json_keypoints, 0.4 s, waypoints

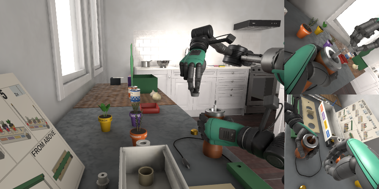R 462 -197 193, 3 3 -100, 54 84 5, 14, tips 15 33 123, 24 61 124, 6 62 125, -10 41 56, -22 42 51. L 427 -145 106, -17 -98 -4, -99 17 1, 8, tips 16 -34 122, 21 -62 124, 4 -53 123, -12 -59 122, -27 -65 108. Base. Camera 679 413 299, -5 -98 -20, -100 6 -1
{"right": {"points": [458.1, -200.9, 313.3, 452.9, -211.0, 192.7, 471.1, -182.7, 194.3], "thumb": [15.2, 32.8, 123.5], "index": [23.7, 61.0, 124.5], "middle": [5.6, 62.0, 124.9], "ring": [-10.1, 41.4, 56.4], "little": [-21.6, 41.5, 51.3]}, "left": {"points": [447.1, -27.0, 110.4, 412.8, -142.8, 106.2, 440.9, -147.6, 106.0], "thumb": [16.0, -34.1, 122.0], "index": [21.1, -61.8, 123.9], "middle": [4.2, -53.4, 122.5], "ring": [-12.4, -58.8, 121.8], "little": [-26.8, -64.6, 108.3]}, "base": [0.0, 0.0, 0.000]}

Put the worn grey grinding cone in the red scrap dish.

{"right": {"points": [489.3, -293.7, 288.1, 486.6, -298.2, 167.8, 501.2, -284.6, 168.7], "thumb": [15.3, 44.0, 120.5], "index": [22.7, 56.0, 123.4], "middle": [5.8, 54.9, 122.9], "ring": [-10.6, 43.0, 55.7], "little": [-21.1, 41.2, 51.5]}, "left": {"points": [447.6, -27.3, 107.7, 417.3, -143.8, 104.2, 437.0, -147.2, 103.9], "thumb": [15.6, -49.6, 117.5], "index": [21.5, -56.1, 122.6], "ring": [-12.4, -59.3, 121.8], "little": [-27.2, -62.0, 108.2]}}
